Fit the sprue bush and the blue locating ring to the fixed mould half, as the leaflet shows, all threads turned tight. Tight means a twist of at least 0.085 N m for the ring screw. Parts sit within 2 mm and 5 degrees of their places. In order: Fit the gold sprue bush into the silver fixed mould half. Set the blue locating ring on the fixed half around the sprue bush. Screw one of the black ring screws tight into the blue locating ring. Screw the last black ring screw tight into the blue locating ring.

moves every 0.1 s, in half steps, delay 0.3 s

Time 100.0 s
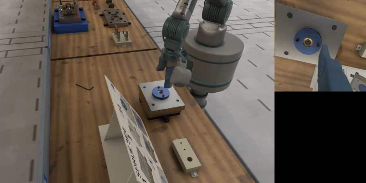C539 R539644442500600501525501403090e578515497

R528454537
R522464528
R511480516
hold
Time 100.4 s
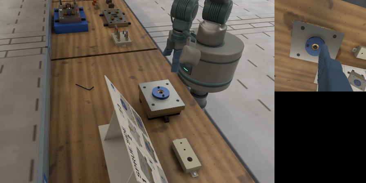C539 R546630451500600500525500403090e587506510

R501498504
hold
hold
hold
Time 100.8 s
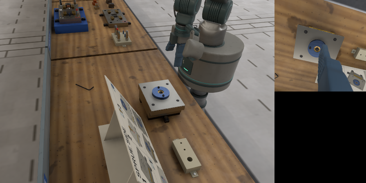C539 R548627453500600501525501403090e590504515

R502498502
hold
hold
hold
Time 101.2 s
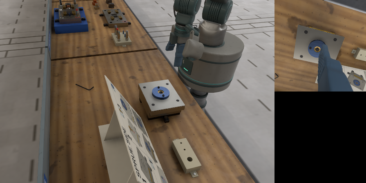C539 R548627453500600501525501403090e590504515

hold
hold
hold
